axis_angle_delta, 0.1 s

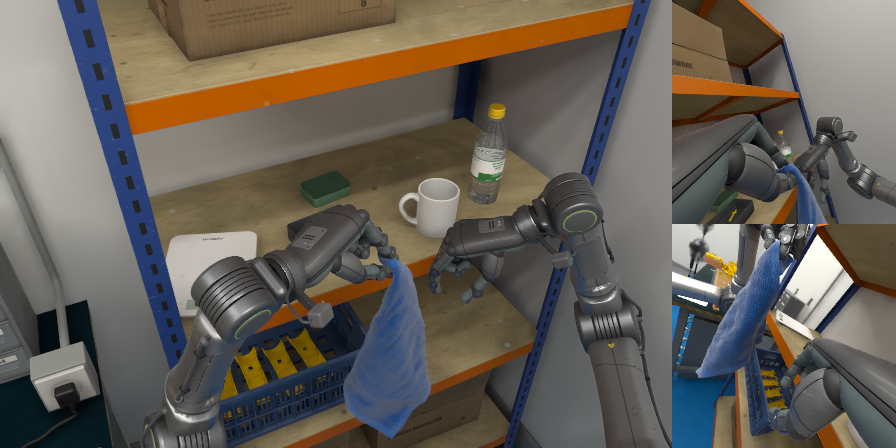R 552 -238 970, 10 23 -97, 57 79 25, 20, tips 18 29 148, 18 82 149, 7 52 87, -12 48 78, -25 46 70. L 505 -74 1144, 3 -72 -70, -49 60 -63, 0, tips 18 -44 149, 20 -61 149, 7 -53 75, -12 -51 66, -26 -50 60. Camera -6 252 1682, 71 -34 -62, -45 -89 -2

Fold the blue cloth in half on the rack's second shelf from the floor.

right position: 0.6 1.3 1.0; rotation: 0.44 0.90 -0.08 10.3; gripper: 2.3; thumb: 0.0 -0.2 0.0; index: 0.0 0.2 0.1; middle: 0.1 0.0 0.2; ring: 0.0 0.0 0.2; little: 0.0 0.0 0.1
left position: -0.1 0.0 -0.2; rotation: 0.01 0.00 -1.00 7.0; thumb: 0.1 -1.4 -0.4; index: 0.2 1.2 -0.4; middle: 0.0 0.0 0.1; ring: 0.0 0.0 0.0; little: 0.0 0.0 0.0
